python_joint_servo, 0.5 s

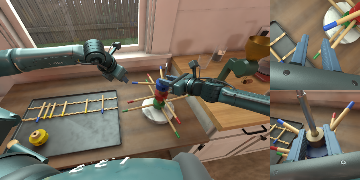R joints 81 27 -105 89 14 -3 -111, 570 61 247, 46 82 -34, 87 -49 0, 30. L joints 79 65 -85 118 -115 62 38, 498 236 252, 50 -18 -85, -35 -94 -1, 25. Torso joints 491. Base. Head 21 45. Camera 105 29 621, 66 25 -71, 36 -93 0
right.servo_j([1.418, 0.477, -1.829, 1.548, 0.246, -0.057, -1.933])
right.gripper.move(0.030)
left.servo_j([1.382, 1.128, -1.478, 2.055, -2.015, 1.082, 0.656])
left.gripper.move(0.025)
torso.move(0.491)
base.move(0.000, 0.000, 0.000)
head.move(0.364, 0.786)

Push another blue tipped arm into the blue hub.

right.servo_j([1.142, 0.426, -1.522, 1.721, 0.054, -0.705, -1.877])
right.gripper.move(0.020)
left.servo_j([1.204, 1.213, -1.568, 2.024, -2.385, 1.080, 1.223])
head.move(0.361, 0.785)
